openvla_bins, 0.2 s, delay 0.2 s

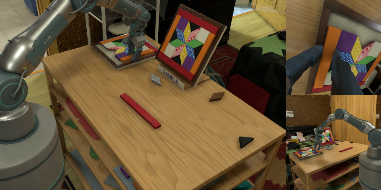R -60 -211 1588, -19 60 78, -52 -73 44, 28. Base. Camera 840, 2 -79 -61

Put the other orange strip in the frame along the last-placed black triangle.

128 128 128 128 128 128 121 128 128 128
